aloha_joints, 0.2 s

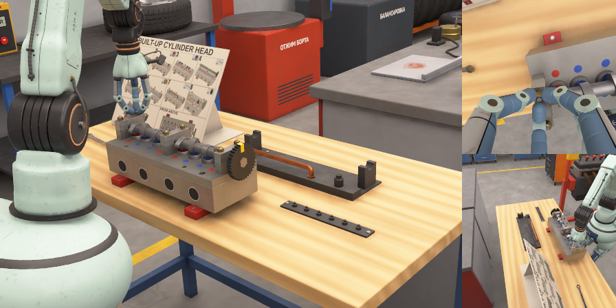R joints -21 11 113 -4 47 169, 385 149 166, 0 1 -100, -83 -55 -1, 9, tips 0 -12 147, 12 6 146, -10 6 146. Torso joints 244. Base. Camera -793 -885 655, 78 50 -38, 51 -86 -6
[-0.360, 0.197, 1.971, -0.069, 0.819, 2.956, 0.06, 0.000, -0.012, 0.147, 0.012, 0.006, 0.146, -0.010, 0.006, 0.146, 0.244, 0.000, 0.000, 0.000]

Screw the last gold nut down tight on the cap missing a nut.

[-0.361, 0.198, 1.971, -0.069, 0.819, 2.953, 0.00, 0.000, -0.010, 0.146, 0.010, 0.006, 0.145, -0.009, 0.004, 0.146, 0.244, 0.000, 0.000, 0.000]
